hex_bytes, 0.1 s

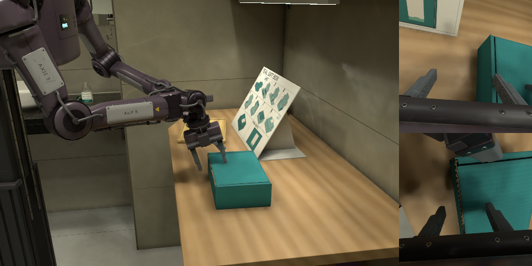R 26 481 1045, 27 96 2, 96 -27 6, 71. L 57 480 1184, 67 74 -12, 7 -23 -97, 100. Base. Camera 556, -1 34 94, 100 3 0

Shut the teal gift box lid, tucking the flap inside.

8008008008008008005CA80080080080080080017E800800800
